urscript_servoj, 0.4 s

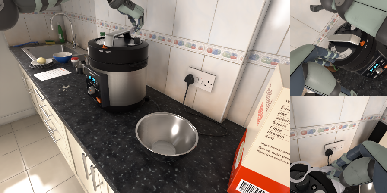R joints 127 -12 -16 28 -1 -55 77, 754 -150 404, 48 33 -81, 56 -83 0, 0, tips 13 32 105, 18 41 105, 3 39 106, -10 38 102. L joints 165 -19 41 49 67 -66 -25, 468 -31 496, 0 0 -100, -100 0 0, 81, tips 13 10 103, 18 -89 104, 3 -89 105, -11 -90 102. Torso joints 785. Camera 291 -688 490, 61 62 -50, 73 -68 5
servoj([2.2196, -0.2086, -0.2867, 0.4816, -0.0200, -0.9528, 1.3514]) # right
rq_move(255) # right
set_thumb([0.013, 0.032, 0.105]) # right
set_index([0.018, 0.041, 0.105]) # right
set_middle([0.003, 0.039, 0.106]) # right
set_ring([-0.010, 0.038, 0.102]) # right
servoj([2.8837, -0.3258, 0.7224, 0.8540, 1.1679, -1.1546, -0.4369]) # left
rq_move(0) # left
set_thumb([0.013, 0.010, 0.103]) # left
set_index([0.018, -0.089, 0.104]) # left
set_middle([0.003, -0.089, 0.105]) # left
set_ring([-0.011, -0.090, 0.102]) # left
set_torso([0.785])

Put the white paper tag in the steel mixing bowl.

servoj([2.2811, -0.2053, -0.2889, 0.5958, -0.0303, -0.9073, 1.3372]) # right
set_thumb([0.018, 0.068, 0.082]) # right
set_index([0.015, 0.019, 0.092]) # right
set_middle([0.004, 0.027, 0.098]) # right
servoj([2.8852, -0.3260, 0.7236, 0.8548, 1.1688, -1.1546, -0.4367]) # left
